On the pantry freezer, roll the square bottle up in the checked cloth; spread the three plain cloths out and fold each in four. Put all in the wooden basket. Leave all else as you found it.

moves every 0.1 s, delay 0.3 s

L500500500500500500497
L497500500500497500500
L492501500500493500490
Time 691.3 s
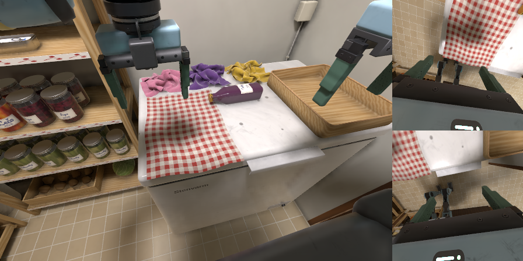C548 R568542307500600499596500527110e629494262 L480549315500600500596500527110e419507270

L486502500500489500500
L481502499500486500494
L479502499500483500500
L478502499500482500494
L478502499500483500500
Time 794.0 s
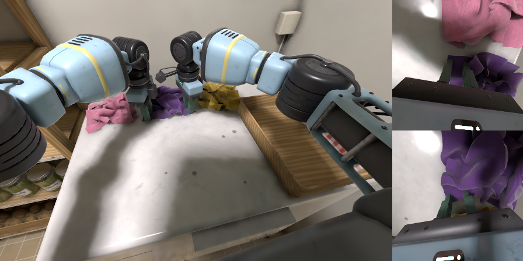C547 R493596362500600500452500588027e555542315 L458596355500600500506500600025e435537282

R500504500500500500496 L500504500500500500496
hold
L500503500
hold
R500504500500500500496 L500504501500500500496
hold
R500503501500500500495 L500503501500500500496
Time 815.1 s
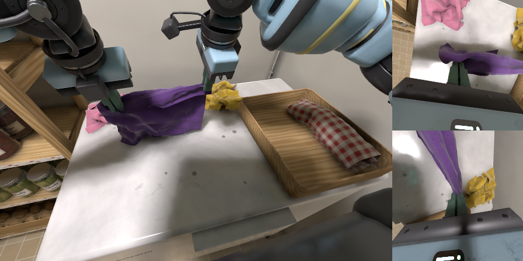C548 R507557336491596527474471592002e586526312 L457557317494596529596499527002e397511260

R507518485496501498500 L502518482495500500500
R506518485496501498500 L502518481495500500500
R506517485496501498500 L502518480495500500500e498503500
R507517485496500498500 L502518481495500500500
R507517486496500498500 L503517481495500499500
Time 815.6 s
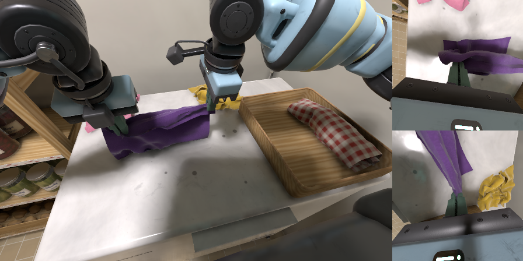C548 R510566328493598520474479594002e589529312 L460566308495598521596499526002e395515260

R507518485496501498500 L502518480495500500500
R506517485497501498500 L502517481496499500500
R506517485497500498500 L502517481496500500500
R507516485497500498500 L502517480496500500500
R507516484497501498500 L503516480496500500500
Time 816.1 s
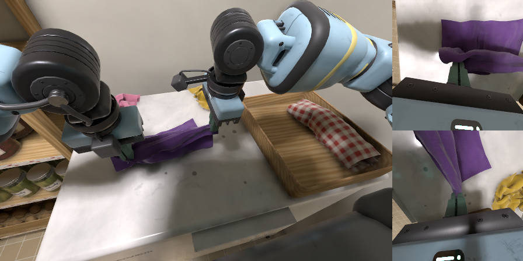C548 R512576320495599513473486595002e591534312 L462576299498599514596499527002e393519261

R507516484496501498500 L503516479495500501500
R507515484496500498500 L503516479495500501500
R507515484497500498500 L503515479496500500500
R507514483498501498500 L502515479497501500500e499503500
R507514483499501498500 L502515478497501501500e501505502
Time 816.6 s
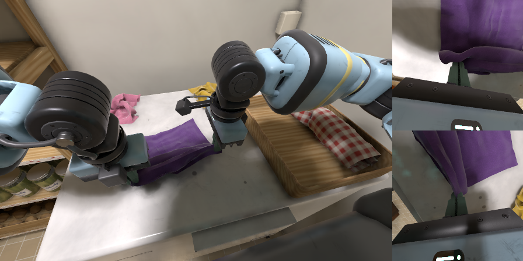C548 R515586310497600505473494596002e593539311 L465586288499600506596499527002e393524261

R507513485499500498500 L502513480497500501500e501505502
R507511486 L502512482
R506508489499501499500 L501509485498500501500
R505504493 L500505488
R504502497
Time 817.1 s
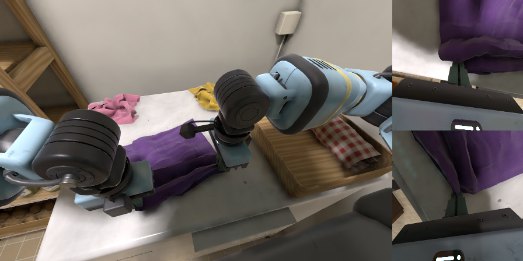C548 R517593301499600502472498596002e595543311 L468592279501600503596499527002e393527262

L498501497499501501500
R502500502 L497501498
hold
R502500502
R502501502500500498500 L500501498498500502500
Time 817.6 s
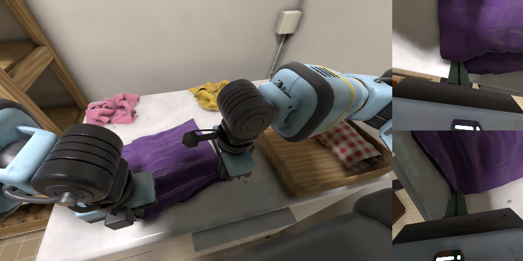C548 R518595297498600500473499596002e596545310 L469595274501600501596498527002e393529263

R501502502500500497500 L502502498498501503500
R501503501 L501503498
R501502501501501498510 L498503499499500502510
R501501499501500499506e499497500 L497502499499500501506
R501500498e501496500 L496501499500500500509
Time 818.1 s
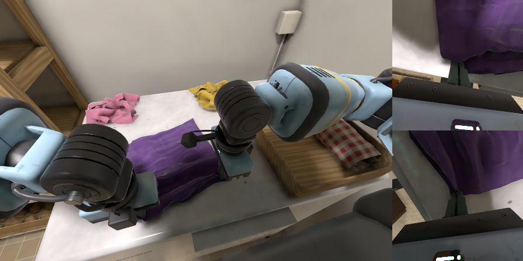C548 R518595297500600500473500596002e595545311 L470595274500600500596500526002e395529264

R501500497500500500500 L496501499500500500500
R501500497500500500513 L496501498500500501508
R500500497500500500500 L496501498
R501500497500500500512 L497501499500500500506
R501500496 L496501499
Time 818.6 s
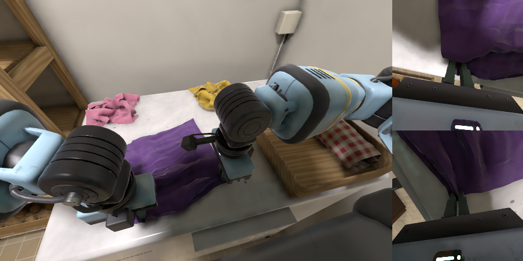C548 R519596296501600500473500596006e594544311 L469596274499600499596501527012e394529264

R501500497500500500507 L496501499500500500506
R500500497 L496501499
R501500497500500500506 L497501499500500501507
R501500496 L496501498
R501500497500501500506 L496501498500500500506
